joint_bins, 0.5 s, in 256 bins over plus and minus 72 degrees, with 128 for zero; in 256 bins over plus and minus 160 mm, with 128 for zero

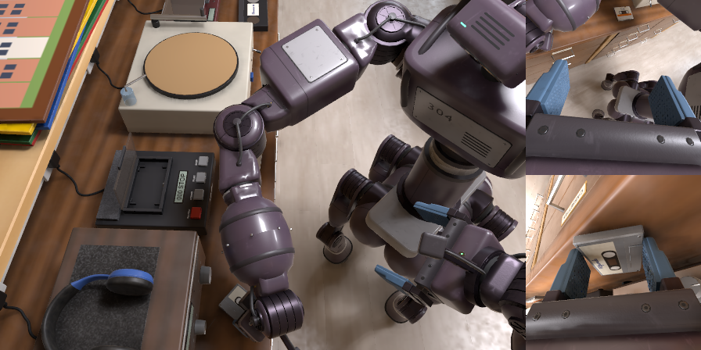R joints 96 32 -81 75 70 -95 148, 718 -61 24, 5 -37 -93, 99 13 0, 63. L joints 74 50 -10 120 -73 85 8, 554 90 379, -5 -81 -58, -94 -17 31, 94. Torso joints 154. Camera 853 118 892, -38 -41 -83, -73 68 0

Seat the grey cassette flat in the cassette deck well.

137 138 133 146 137 121 112 143 128 128 128 128 128 128 128 255 128
